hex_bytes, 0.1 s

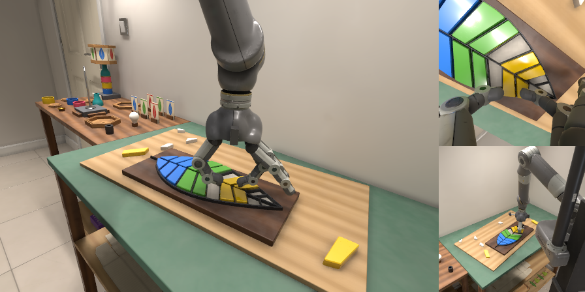R 41 277 439, 2 100 0, 100 -2 -4, 29, tips 0 -27 158, 30 125 156, 0 25 161, -30 124 156. Base. Camera 339, 2 39 92, 100 -6 0

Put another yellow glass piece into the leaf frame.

78A8CC7B58007FB8BDD268008077F28008008008008008008007F9811800800800
